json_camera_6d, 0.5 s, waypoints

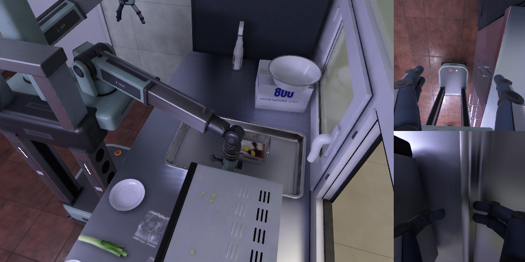R 122 217 1074, -5 82 57, 28 -54 80, 45, tips 0 -32 129, 12 30 131, -12 30 130. L -371 -626 1479, 2 67 74, 96 20 -20, 126, tips 0 75 145, 12 -74 147, -12 -74 147. Camera 1776, -2 -67 -74
{"right": {"position": [0.122, 0.217, 1.074], "rotation": [-0.959, -0.201, 0.202, 0.280, -0.537, 0.795], "gripper": 0.045, "thumb": [0.000, -0.032, 0.129], "index": [0.012, 0.030, 0.131], "middle": [-0.012, 0.030, 0.130]}, "left": {"position": [-0.371, -0.626, 1.479], "rotation": [0.283, -0.718, 0.636, 0.959, 0.200, -0.201], "gripper": 0.126, "thumb": [0.000, 0.075, 0.145], "index": [0.012, -0.074, 0.147], "middle": [-0.012, -0.074, 0.147]}}

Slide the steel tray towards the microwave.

{"right": {"position": [0.123, 0.202, 1.063], "rotation": [-0.959, -0.199, 0.202, 0.279, -0.536, 0.797], "gripper": 0.073, "thumb": [0.000, -0.046, 0.143], "index": [0.012, 0.052, 0.149], "middle": [-0.012, 0.052, 0.146]}, "left": {"position": [-0.371, -0.626, 1.479], "rotation": [0.282, -0.718, 0.637, 0.959, 0.199, -0.201], "gripper": 0.126, "thumb": [0.000, 0.075, 0.145], "index": [0.012, -0.074, 0.147], "middle": [-0.012, -0.074, 0.147]}}
